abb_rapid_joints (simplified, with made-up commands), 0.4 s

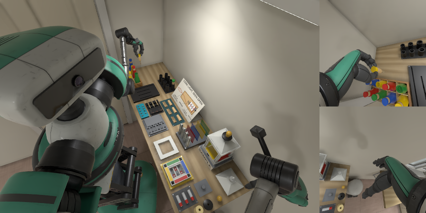R joints 113 40 -103 93 -104 68 -123, 577 -132 384, 0 0 -100, 100 0 0, 96, tips 15 -12 123, 21 106 124, 4 106 125, -13 107 122, -28 104 102. L joints 8 32 93 97 15 -98 -33, 76 751 237, 1 0 -100, -57 -82 0, 14, tips 16 -32 124, 24 -61 125, 6 -61 125, -10 -42 56, -22 -41 51. Torso joints 363. Base. Camera 254 -248 894, -1 62 -78, 100 3 1
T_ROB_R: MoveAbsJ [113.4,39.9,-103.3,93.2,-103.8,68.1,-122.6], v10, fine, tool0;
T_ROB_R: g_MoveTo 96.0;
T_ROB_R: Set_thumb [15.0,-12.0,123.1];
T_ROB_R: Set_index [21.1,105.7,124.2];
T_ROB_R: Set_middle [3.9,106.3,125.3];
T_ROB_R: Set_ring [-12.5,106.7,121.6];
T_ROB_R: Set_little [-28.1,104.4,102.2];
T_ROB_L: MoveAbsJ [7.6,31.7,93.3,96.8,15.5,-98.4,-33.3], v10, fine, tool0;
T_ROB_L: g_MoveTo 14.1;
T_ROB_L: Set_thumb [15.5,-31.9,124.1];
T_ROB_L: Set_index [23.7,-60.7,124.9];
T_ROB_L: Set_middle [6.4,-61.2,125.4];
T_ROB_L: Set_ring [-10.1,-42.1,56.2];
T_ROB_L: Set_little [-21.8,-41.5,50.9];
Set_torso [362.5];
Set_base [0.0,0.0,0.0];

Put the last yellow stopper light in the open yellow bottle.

T_ROB_R: MoveAbsJ [113.3,39.8,-103.3,93.1,-103.8,68.0,-122.7], v10, fine, tool0;
T_ROB_L: MoveAbsJ [2.9,34.1,102.6,92.4,18.4,-98.5,-40.3], v200, fine, tool0;
T_ROB_L: g_MoveTo 0.0;
T_ROB_L: Set_thumb [15.5,-46.8,119.1];
T_ROB_L: Set_index [22.5,-53.8,122.8];
T_ROB_L: Set_middle [5.4,-51.2,121.4];
T_ROB_L: Set_ring [-10.7,-42.5,55.8];
T_ROB_L: Set_little [-21.1,-40.8,51.6];
Set_base [0.0,-0.1,0.0];
